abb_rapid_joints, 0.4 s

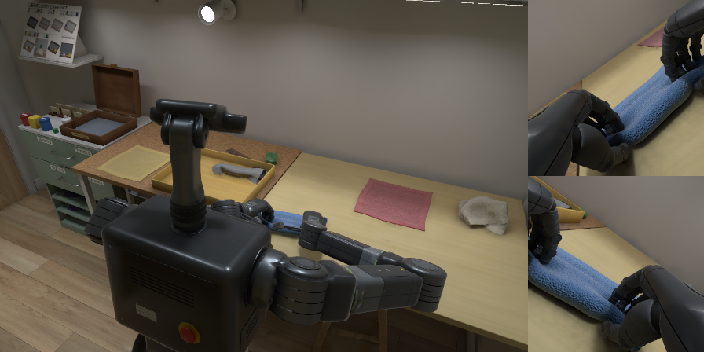R joints 70 43 -88 116 6 -59 86, 532 -80 775, 35 19 -92, 91 16 38, 21, tips 15 28 125, 21 65 126, 4 65 126, -13 63 122, -28 63 109. L joints 45 34 -59 117 4 -65 63, 521 60 773, 34 -19 -92, -92 16 -37, 18, tips 16 -31 124, 21 -63 125, 4 -63 125, -12 -63 122, -28 -64 109. Torso joints 200. Base. Camera -379 -359 1602, 76 36 -54, 43 -90 -1
T_ROB_R: MoveAbsJ [70.2,43.1,-88.5,116.1,5.9,-58.6,86.3], vmax, fine, tool0;
T_ROB_R: g_MoveTo 21.5;
T_ROB_R: Set_thumb [15.5,28.3,124.7];
T_ROB_R: Set_index [21.3,64.8,126.0];
T_ROB_R: Set_middle [3.8,64.6,125.9];
T_ROB_R: Set_ring [-13.0,62.8,122.2];
T_ROB_R: Set_little [-27.5,63.0,109.3];
T_ROB_L: MoveAbsJ [44.9,34.2,-59.2,117.1,4.2,-64.7,62.7], vmax, fine, tool0;
T_ROB_L: g_MoveTo 17.5;
T_ROB_L: Set_thumb [15.6,-30.5,124.5];
T_ROB_L: Set_index [21.0,-62.7,125.3];
T_ROB_L: Set_middle [4.2,-63.4,125.1];
T_ROB_L: Set_ring [-12.4,-62.6,122.3];
T_ROB_L: Set_little [-27.6,-63.7,109.1];
Set_torso [200.1];
Set_base [0.0,0.0,0.0];

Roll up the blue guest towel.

T_ROB_R: MoveAbsJ [69.4,42.9,-88.3,115.0,3.5,-58.0,86.8], vmax, fine, tool0;
T_ROB_R: g_MoveTo 0.3;
T_ROB_R: Set_thumb [16.5,44.2,120.1];
T_ROB_R: Set_index [20.4,55.6,123.0];
T_ROB_R: Set_middle [3.8,58.4,123.9];
T_ROB_R: Set_ring [-13.0,56.6,121.2];
T_ROB_R: Set_little [-27.6,58.6,109.3];
T_ROB_L: MoveAbsJ [44.4,33.9,-59.3,116.1,1.9,-63.4,63.1], vmax, fine, tool0;
T_ROB_L: g_MoveTo 0.0;
T_ROB_L: Set_thumb [16.5,-45.8,119.8];
T_ROB_L: Set_index [21.0,-53.2,122.7];
T_ROB_L: Set_middle [4.2,-57.9,123.8];
T_ROB_L: Set_ring [-12.4,-55.8,121.3];
T_ROB_L: Set_little [-27.6,-57.9,109.1];
